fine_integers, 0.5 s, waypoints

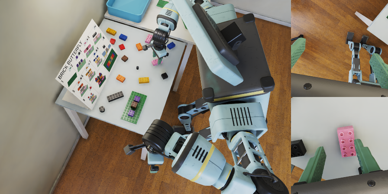R 304 -317 808, 0 0 -100, 45 -89 -1, 49. L 385 355 1177, 0 0 -100, 0 -100 0, 110. Base. Camera 458 553 2023, -6 -45 -89, -100 2 5
30370,-31713,80791,-30511,-7282,56,4930,38504,35490,117660,31403,31,-28,11000,0,0,0

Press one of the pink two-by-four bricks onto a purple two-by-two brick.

29522,-33693,79191,-30749,-6305,109,4930,38649,35488,117662,31418,19,10,11000,-40,-12,-1
